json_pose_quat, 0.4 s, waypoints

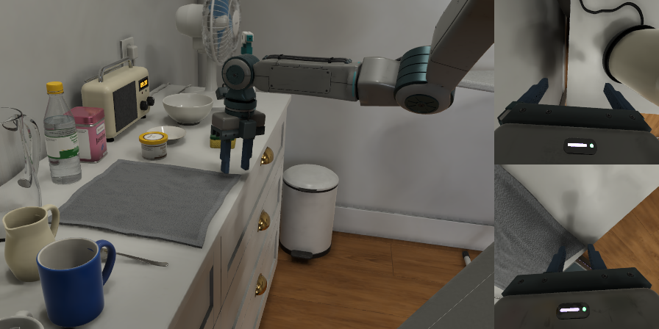R 503 -594 833, 5 5 -100, -69 -72 -7, 42. L 685 463 958, 0 0 -100, 0 -100 0, 110. Camera 274 368 1266, 19 -90 -40, -98 -22 3
{"right": {"position": [0.503, -0.594, 0.833], "rotation": [0.033, -0.929, 0.369, -0.011], "gripper": 0.042}, "left": {"position": [0.685, 0.463, 0.958], "rotation": [0.001, -1.000, 0.000, 0.001], "gripper": 0.110}}

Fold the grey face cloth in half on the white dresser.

{"right": {"position": [0.506, -0.596, 0.813], "rotation": [0.033, -0.927, 0.375, -0.012], "gripper": 0.030}, "left": {"position": [0.685, 0.463, 0.959], "rotation": [0.000, -1.000, 0.000, 0.001]}}
